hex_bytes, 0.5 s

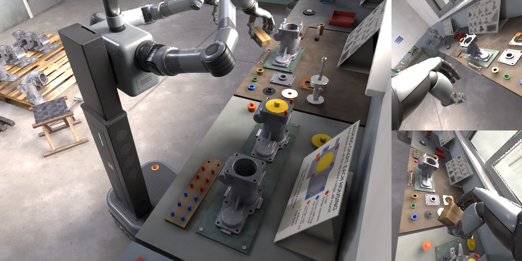R 229 662 1332, 0 100 -1, 91 0 42, 42, tips 15 14 124, 26 73 124, 6 73 124, -15 73 120. L 78 710 1601, 3 100 6, -74 6 -67, 38, tips 17 -20 123, 26 -74 124, 6 -74 125, -13 -40 66. Base. Camera 1040, -5 67 74, 100 7 0

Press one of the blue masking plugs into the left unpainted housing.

800800800800800800B878008008008008008008008008008008008008008008008008008009BB80080080080080080080080080080080080027D8007FF
